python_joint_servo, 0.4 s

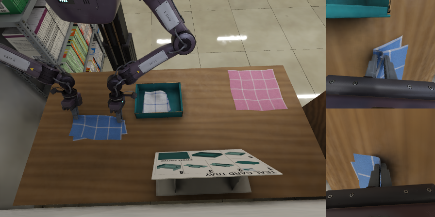R joints 62 36 -125 103 -15 -55 38, 394 -126 25, 50 1 -87, -87 -3 -50, 2. L joints 15 40 -76 103 12 -62 -20, 385 111 24, 49 2 -87, 87 3 49, 14. Torso joints 879. Base. Camera 742 401 871, -46 -7 -88, -11 99 -2
right.servo_j([1.088, 0.635, -2.181, 1.803, -0.258, -0.966, 0.666])
right.gripper.move(0.002)
left.servo_j([0.259, 0.703, -1.320, 1.799, 0.205, -1.076, -0.344])
left.gripper.move(0.014)
torso.move(0.879)
base.move(0.000, 0.000, 0.000)

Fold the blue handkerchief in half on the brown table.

right.gripper.move(0.004)
left.servo_j([0.263, 0.704, -1.330, 1.799, 0.217, -1.075, -0.348])
left.gripper.move(0.007)
